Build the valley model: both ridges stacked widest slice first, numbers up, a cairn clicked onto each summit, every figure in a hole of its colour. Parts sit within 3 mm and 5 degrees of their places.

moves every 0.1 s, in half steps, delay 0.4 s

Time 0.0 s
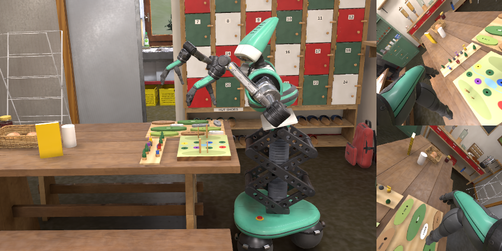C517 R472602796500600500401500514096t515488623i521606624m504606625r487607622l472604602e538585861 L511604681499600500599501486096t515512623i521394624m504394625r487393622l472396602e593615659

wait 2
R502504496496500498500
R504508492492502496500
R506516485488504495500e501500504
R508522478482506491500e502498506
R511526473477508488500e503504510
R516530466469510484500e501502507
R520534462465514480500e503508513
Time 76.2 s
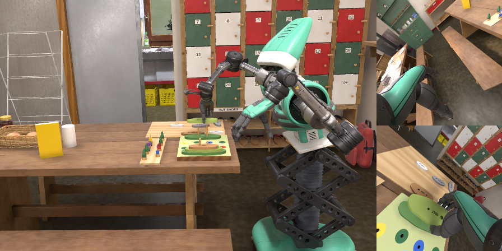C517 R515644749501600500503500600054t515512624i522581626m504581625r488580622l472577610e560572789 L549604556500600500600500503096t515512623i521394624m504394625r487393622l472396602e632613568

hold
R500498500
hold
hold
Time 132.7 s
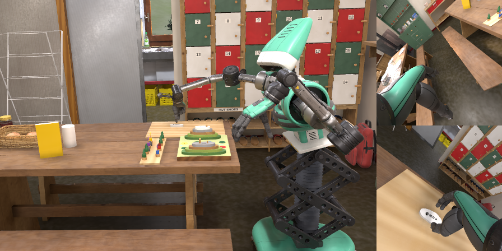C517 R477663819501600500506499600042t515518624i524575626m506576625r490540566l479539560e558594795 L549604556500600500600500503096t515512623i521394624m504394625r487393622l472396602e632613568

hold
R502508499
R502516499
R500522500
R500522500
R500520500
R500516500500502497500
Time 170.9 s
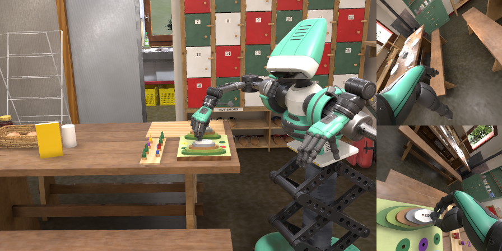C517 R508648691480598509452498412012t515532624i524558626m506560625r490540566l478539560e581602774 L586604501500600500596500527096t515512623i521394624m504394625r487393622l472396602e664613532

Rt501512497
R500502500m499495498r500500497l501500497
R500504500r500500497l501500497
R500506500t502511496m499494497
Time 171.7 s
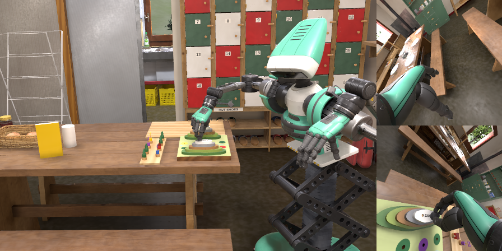C517 R508648691480598508452498413009t514533624i524556625m506559625r490540561l479539555e581602774 L586604501500600500596500527096t515512623i521394624m504394625r487393622l472396602e664613532

R500520503l500501499
R498520504
Rt502515495i498492497r499501499l500501499
R498514504
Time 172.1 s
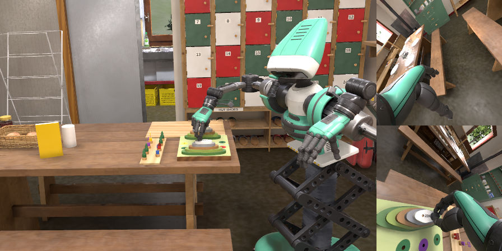C517 R508649691479597508452497412009t514534624i524556626m506559625r491540558l479539553e581602774 L586604501500600500596500527096t515512623i521394624m504394625r487393622l472396602e664613532

R498508504
R498502504r500501499l500501499
R498500501
R498498501
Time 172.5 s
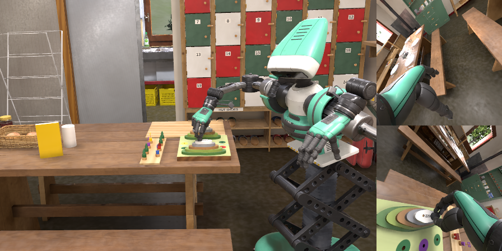C517 R508649691479597508452497412009t514534624i524556625m506559625r490541557l479541552e581602774 L586604501500600500596500527096t515512623i521394624m504394625r487393622l472396602e664613532

hold
hold
R491482502t501511497i499494498m500494498r500501500
R478464502499500498500t500504499i500498499m500498499
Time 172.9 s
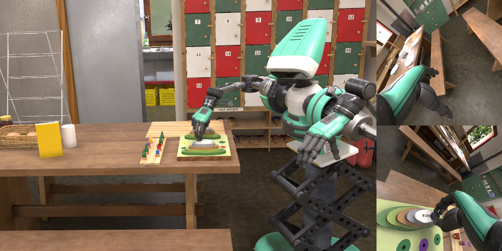C517 R508649691480598508452498412009t514534624i524556625m506559625r490542556l478542551e581602774 L586604501500600500596500527096t515512623i521394624m504394625r487393622l472396602e664613532

R439456505498498494500t499498500i500501500m500503501r500499500
R400464505495494488500t499491501i501508501m500507501r500499501l500499501e429454468
R376476505493494488500t500489501i500512501m500509501r500498504l501497503e417448454
R369488506493494488500t501493501l500499504e413454443
R369506508493494488500r500499507l500499503e411466431
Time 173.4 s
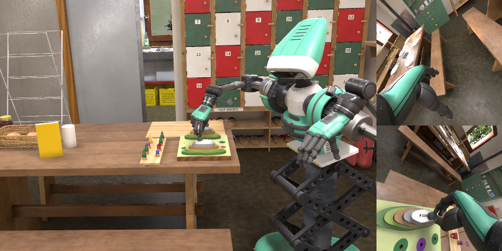C517 R505644691481598508452498412000t515539622i523553624m506556624r490543556l478542550e576599772 L586604501500600500596500527096t515512623i521394624m504394625r487393622l472396602e664613532

R370518507493494488500m500502500l500499505
R385544506492496491500i500501500r500500504l501499504
R407566505495496494500r500500502l501500504
R444566505497498497500r500500502
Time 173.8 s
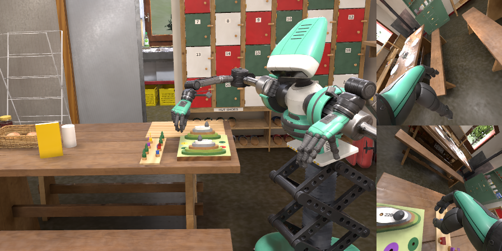C517 R483640692490599503455498411021t515529624i524564625m506565625r490541559l478540553e563591764 L586604501500600500596500527096t515512623i521394624m504394625r487393622l472396602e665613533

R476550502
R494526502
hold
hold
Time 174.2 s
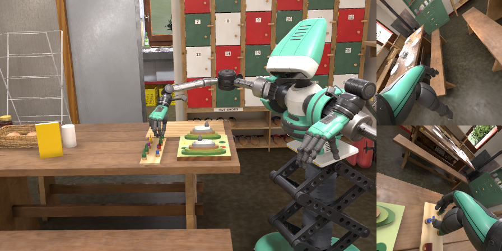C517 R459649693499600498459497409024t515528624i523566625m506566625r490540565l479539558e545592746 L586604501500600500596500527096t515512623i521394624m504394625r487393622l472396602e664613532

R500502500
hold
hold
hold
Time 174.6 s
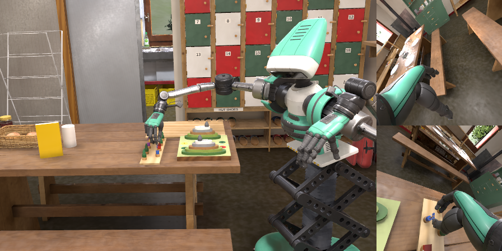C517 R456655694499600497459497409024t515528624i523566625m506567625r490540566l479539559e542596742 L586604501500600500596500527096t515512623i521394624m504394625r487393622l472396602e664613532

hold
R501510502499500498500
R501524502
R501538502e496510495
R500542500e495512494
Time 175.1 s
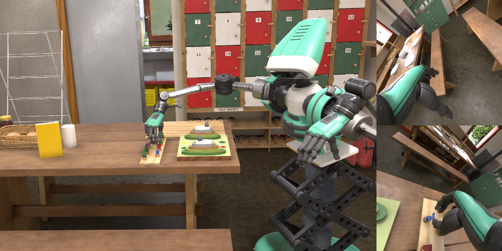C517 R456655693499600497459497409024t515528624i523566625m506567625r490540566l479539559e542596742 L586604501500600500596500527096t515512623i521394624m504394625r487393622l472396602e664613532

R500536500e496514495
R500528500e496512495
R500518500
R500516500
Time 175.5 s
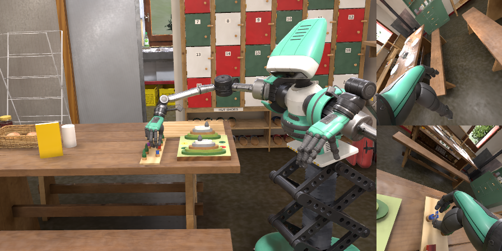C517 R456661694500600497459497409024t515528624i523566625m506567625r490540566l479539559e542597742 L586604501500600500596500527096t515512623i521394624m504394625r487393622l472396602e664613532

hold
R500502500
hold
hold
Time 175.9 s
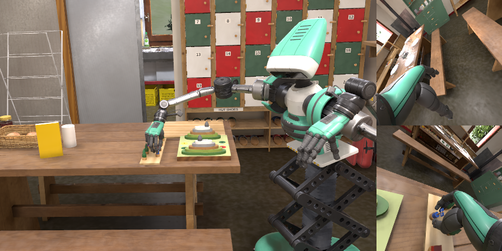C517 R456667694499600497459497409024t515528624i523566625m506567625r490540566l479539559e541600741 L586604501500600500596500527096t515512623i521394624m504394625r487393622l472396602e664613532

Rt500504500i500496500m500495500
hold
Rt500504500i500496500m500495500
Rt500504500i500496500m500495500
Ri500496500m500495500
Rt500504500i500495500m500495500
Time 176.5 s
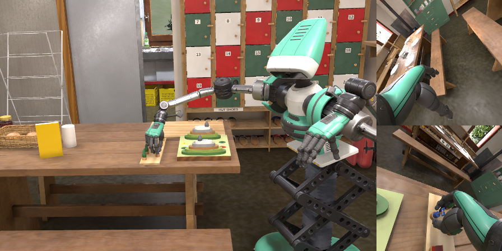C517 R456668694499600497459497409018t515530624i523563625m506563625r490540566l479539559e541600740 L586604501500600500596500527096t515512623i521394624m504394625r487393622l472396602e664613532

Rt500499500i500495500m500495500
Rt500502499i500499499m500499499
Rt500507498i499498499m500498498r500500499l500500499
Rt501512497i499497499m500497498r500500497l500500497
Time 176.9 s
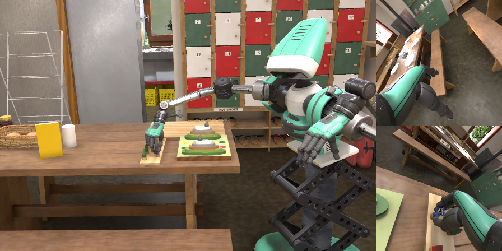C517 R456668694499600497459497409011t515533624i524560625m506558625r490540566l479539559e541600740 L586604501500600500596500527096t515512623i521394624m504394625r487393622l472396602e664613532

Rt501512497i499496499m500496498
Ri499494498m500495498r500500497l501500497
R500492500i499493498m500494498r500500497l501501498
R500476500r500500497l501501498
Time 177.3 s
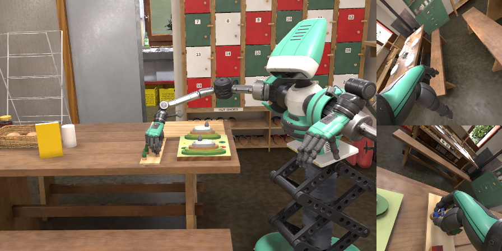C517 R456668694499600497459497409009t515534624i524559625m506557625r490540566l479539559e541600740 L586604501500600500596500527096t515512623i521394624m504394625r487393622l472396602e664613532

R515464508r500500497l500500498
R539460522
R569470539r500501497l500500498
R593482552e576486590
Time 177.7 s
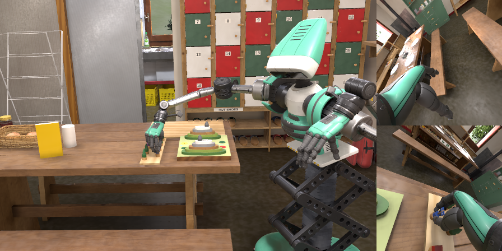C517 R456666694499600497459497409008t515535624i524558626m506557625r490540561l479540555e541600741 L586604501500600500596500527096t515512623i521394624m504394625r487393622l472396602e664613532

R608490561e594496593
R614492561r499501498l500501499e603512586
R614494561e610526575
R611494561499498498500
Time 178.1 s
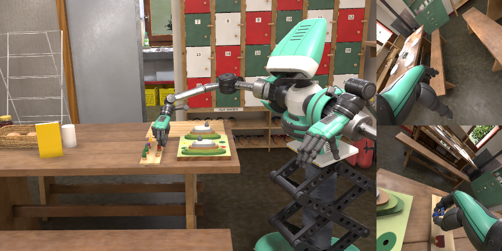C517 R466660699499600497459497409008t515535624i524558626m507556625r491541558l479540553e548596751 L586604501500600500596500527096t515512623i521394624m504394625r487393622l472396602e664613532

R612494562r500502499l500501499
R612494562
R610496559
R603498557e617540509
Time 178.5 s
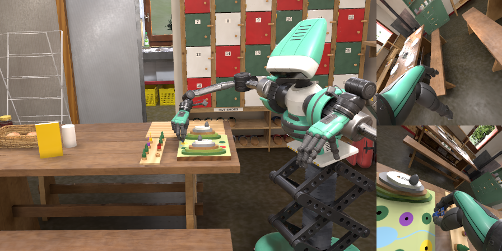C517 R493658714498600496459496409008t515535624i524558626m507556625r490542556l478541552e576600772 L586604501500600500596500527096t515512623i521394624m504394625r487393622l472396602e664613532

R580506545
R543520524
R516524510
hold
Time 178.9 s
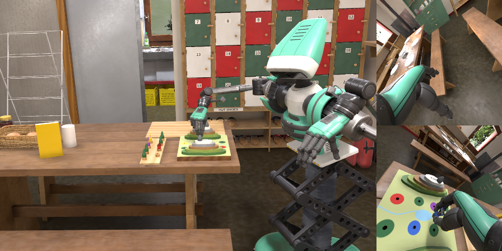C517 R513657725498600496459496409008t515535624i524558626m507556625r490543556l478542551e597607777 L586604501500600500596500527096t515512623i521394624m504394625r487393622l472396602e664613532

hold
hold
hold
hold
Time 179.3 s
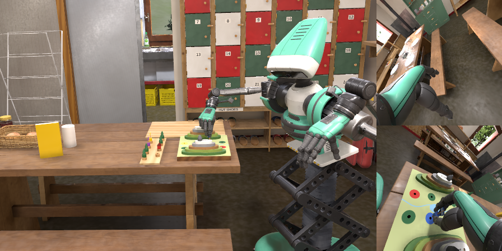C517 R522660729499600496459496409008t515535624i524558626m507556625r490543556l478542551e609611777 L586604501500600500596500527096t515512623i521394624m504394625r487393622l472396602e664613532

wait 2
R500500500
R500502500
R498506501
R497508503499498498500
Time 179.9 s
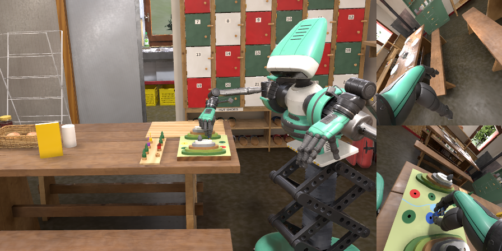C517 R522660729499600496459496409008t515535624i524558626m507556625r490543556l478542551e609611777 L586604501500600500596500527096t515512623i521394624m504394625r487393622l472396602e664613532

R497510503497498497500
R497510500
R497510500500498497500
R498510501
R500512500
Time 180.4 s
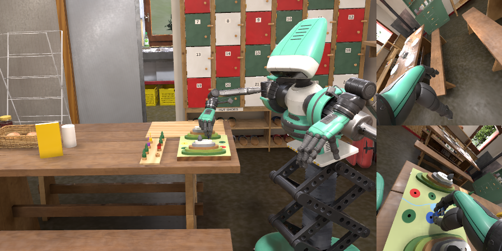C517 R522661730500600496460496408008t515535624i524558626m507556625r490543556l478542551e608611777 L586604501500600500596500527096t515512623i521394624m504394625r487393622l472396602e664613532

R502512499
R500510500
R500510500
R500510500
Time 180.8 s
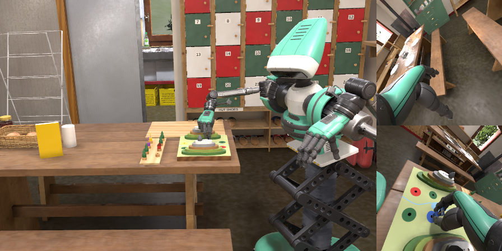C517 R521664730502600495461496408008t515535624i524558626m507556625r490543556l478542551e607610777 L586604501500600500596500527096t515512623i521394624m504394625r487393622l472396602e664613532

R500508500
R500506500
R500504500
hold
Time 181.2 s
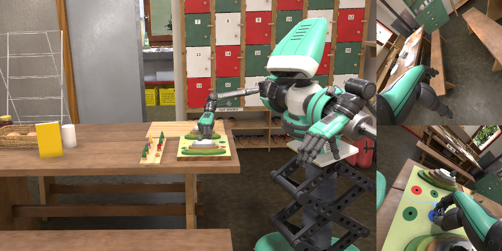C517 R521666730502600495461496408008t515535624i524558626m507556625r490543556l478542551e606610777 L586604501500600500596500527096t515512623i521394624m504394625r487393622l472396602e664613532

hold
Rt501505499i499497499m500498499
Rt500499500i500499500m500499500
Ri500501500m500501500
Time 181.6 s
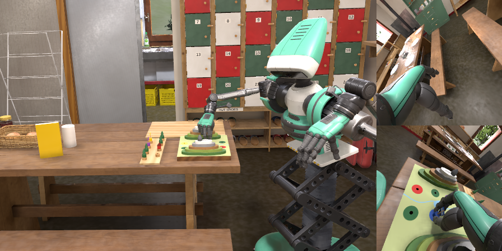C517 R521667730502600495461496408007t515535624i524558626m506556625r490543556l478542551e606610778 L586604501500600500596500527096t515512623i521394624m504394625r487393622l472396602e664613532

Rt500499500i500502500m500502500
Rt500498500i500503500m500503500
Rt500497500i500503500m500503500
Rt500494500i500506500m500508500r500498504l500499503
Rt500496500r500499503
Rr500498507l501498506
Rr500500504l500499503
Rr500500504l500500503
Rr500500502l500500502
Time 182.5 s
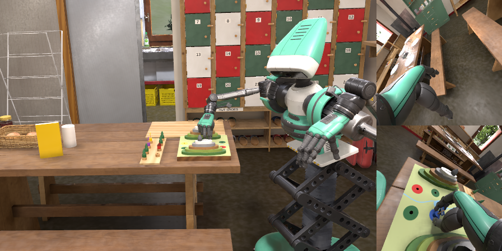C517 R521667730502600495461496408017t515530625i524563626m507561625r490543557l478542551e606610778 L586604501500600500596500527096t515512623i521394624m504394625r487393622l472396602e664613532

R500490500r500500502
R500474500
R500452500500502500500r500499501l501500501e504506499
R496428501r500499501e500504500
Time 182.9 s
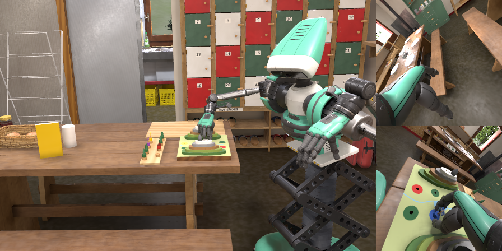C517 R521667730502600495461496408024t515528624i524567626m507566625r490542563l478540557e606610778 L586604501500600500596500527096t515512623i521394624m504394625r487393622l472396602e664613532

R467432507500510500500e477496501
R422462513502526499500r500500501l500499501
R390488519502536499500r500500501
R382498521503538500500
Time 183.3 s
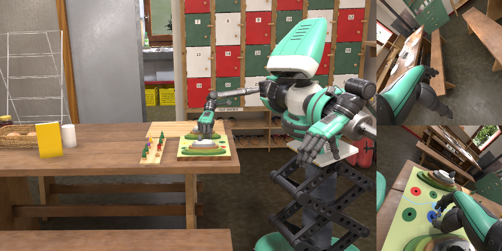C517 R521662730502600495460496408024t515527625i524567626m507566625r490541565l478540558e607611777 L586604501500600500596500527096t515512623i521394624m504394625r487393622l472396602e664613532

R382500521503540503500
R382498521503540503500
R382500521503540503500
R379500521503540503500
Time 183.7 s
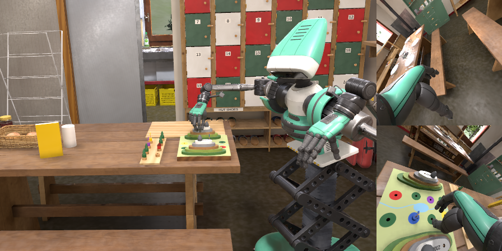C517 R507653732501600496446497416024t515527625i524567626m507566625r490540566l479539560e597607777 L586604501500600500596500527096t515512623i521394624m504394625r487393622l472396602e664613532

R379500521503540503500
R379500521503540503500e415474451
R385502521503540503500e411474441
R387498521504538505500
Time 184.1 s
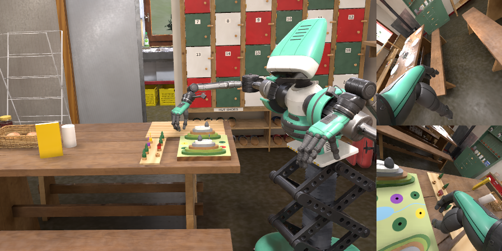C517 R478653738500600498422498437024t515527625i524567626m507566625r490540566l479539560e575600772 L586604501500600500596500527096t515512623i521394624m504394625r487393622l472396602e664613532

R412506516504530505500
R448520510503518503500
R477520506
hold
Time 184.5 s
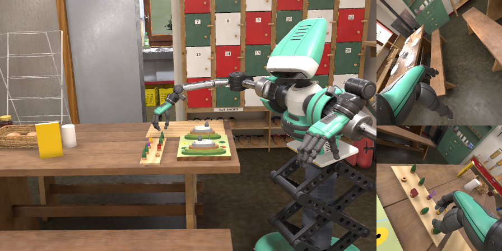C517 R453653742499600499408499462024t515527625i524567626m507566625r490540566l479539560e556595759 L586604501500600500596500527096t515512623i521394624m504394625r487393622l472396602e664613532

R500502503
hold
hold
hold
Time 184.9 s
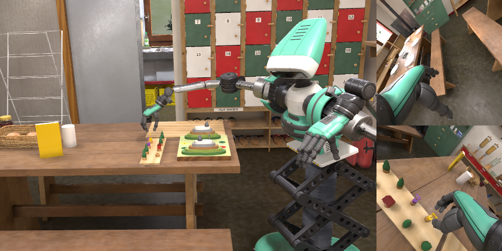C517 R443656744498600500404498472024t515527625i524567626m507566625r490540566l479539560e550596753 L586604501500600500596500527096t515512623i521394624m504394625r487393622l472396602e664613532

R500500500
hold
hold
hold
R500510500
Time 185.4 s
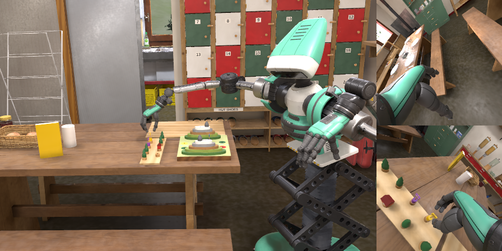C517 R443656744497600500404497473024t515527625i524567626m507566625r490540566l479539560e550596753 L586604501500600500596500527096t515512623i521394624m504394625r487393622l472396602e664613532

R498522501500502500500
R498536501
R497540500
R500536500
R500524500
R500516500
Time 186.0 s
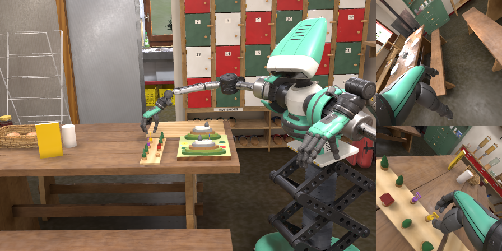C517 R443660744497600500404497473024t515527625i524567626m507566625r490540566l479539560e550598753 L586604501500600500596500527096t515512623i521394624m504394625r487393622l472396602e664613532

R502514499
R500510500
R500504500
hold
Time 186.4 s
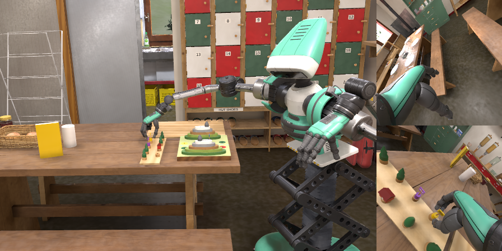C517 R443666744497600500404497473024t515527625i524567626m507566625r490540566l479539560e549600752 L586604501500600500596500527096t515512623i521394624m504394625r487393622l472396602e664613532

hold
Rt500503500i500495500m500497500
Rt500505500i500493500m500495500
Rt500505500i500493500m500495500
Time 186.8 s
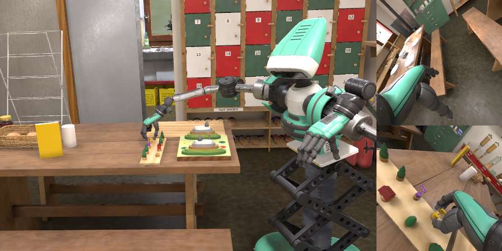C517 R443668744497600500404497473024t515527625i524567626m507566625r490540566l479539560e549601752 L586604501500600500596500527096t515512623i521394624m504394625r487393622l472396602e664613532

Rt500505500i500493500m500494500
Rt500505500i500493500m500494500
Rt500505500i499493499m500494500
Rt500503499i499497499m500498499
Rt500508497i499497498m499497498r500500499l500500499
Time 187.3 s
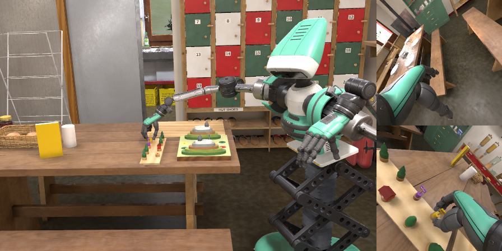C517 R443668744497600500404497473015t515532625i524560626m507562626r490540566l479539560e549601752 L586604501500600500596500527096t515512623i521394624m504394625r487393622l472396602e664613532

Rt501512496i499495498m499496497r500500497l501500497
Rt501513496
Ri498493498m500494497r500500497l501501497
Rr500500497l501501497
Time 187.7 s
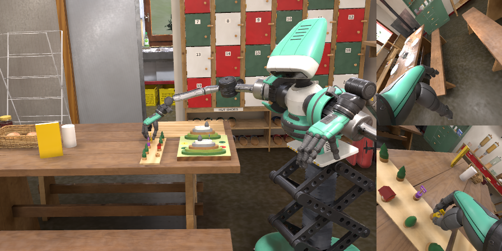C517 R443668744497600500404497473009t515533625i524556626m507558626r490540566l479539560e549601752 L586604501500600500596500527096t515512623i521394624m504394625r487393622l472396602e664613532

R500496500r500500497
R500484500
R503466500t500508497i499496498m500495498r500500497l500500498
R513442497l500500498e520472520
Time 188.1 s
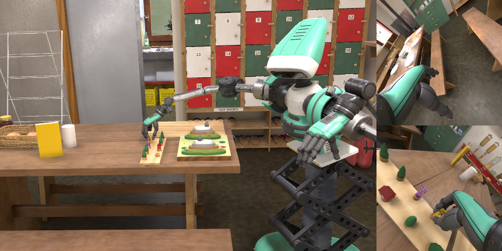C517 R443668744497600500404497473007t515535624i524555626m506558625r490540563l479539556e549601752 L586604501500600500596500527096t515512623i521394624m504394625r487393622l472396602e664613532

R528424492r500501497e533462533
R557418484t501509498l500501499e558466553
R583426475t501510498i499495499l500501499
R606452468t501511497m500494498r499501499
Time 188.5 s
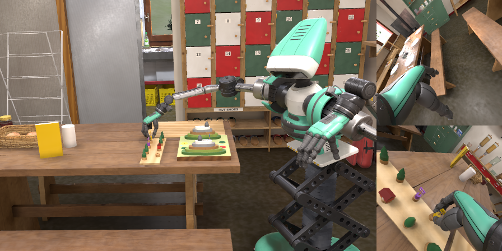C517 R443664744497600500404497473007t515535624i524555626m506558625r490540560l479540554e549600753 L586604501500600500596500527096t515512623i521394624m504394625r487393622l472396602e664613532

R615478463t501512496i499494498l500501499
R620504462r499501499
R615522463m499493497r500501499l500501499
R599548469
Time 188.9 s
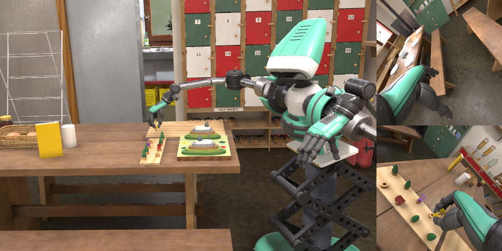C517 R457647739496600501404496474007t515535624i524555626m506558625r491541557l479541552e566595767 L586604501500600500596500527096t515512623i521394624m504394625r487393622l472396602e664613532

R576568475
R542562485
R516544494
R504522499
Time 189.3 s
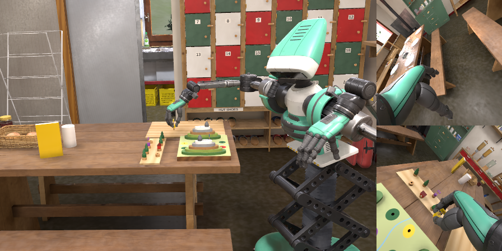C517 R478647732496600501404496474007t515535624i525555626m506558626r490542556l478542551e581602774 L586604501500600500596500527096t515512623i521394624m504394625r487393622l472396602e664613532

hold
hold
hold
R500500500
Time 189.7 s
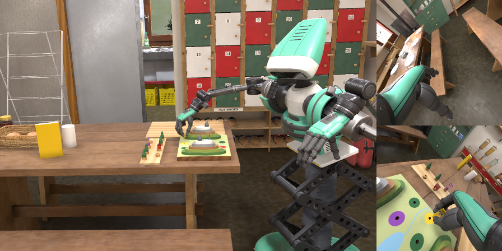C517 R489660729497600501404497474006t515535624i524555626m506558626r490542556l478542551e588605776 L586604501500600500596500527096t515512623i521394624m504394625r487393622l472396602e664613532

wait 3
R500500500
R500504500500498503500
R500508500501494504500
R500510500501494504500
R500510500500494503500
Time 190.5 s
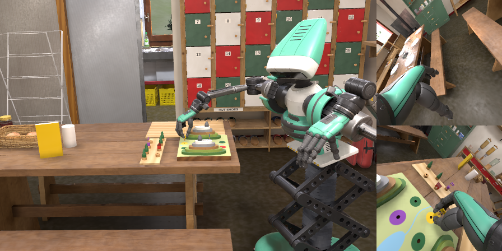C517 R489660729497600501404497474006t515535624i524555626m506558626r490542556l478542551e588605776 L586604501500600500596500527096t515512623i521394624m504394625r487393622l472396602e664613532

R500510500500496503500
R500510500
R500510500501498502500
R500510500
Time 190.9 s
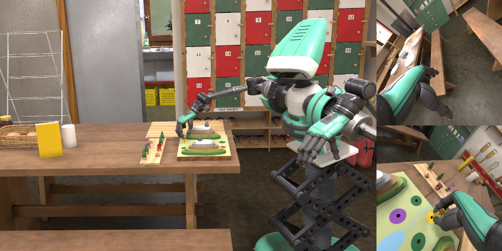C517 R489662729494600501405495470006t515535624i524555626m506558626r490542556l478542551e589606776 L586604501500600500596500527096t515512623i521394624m504394625r487393622l472396602e664613532

R500510500500500500500
R500510500
R500510500
R500510500
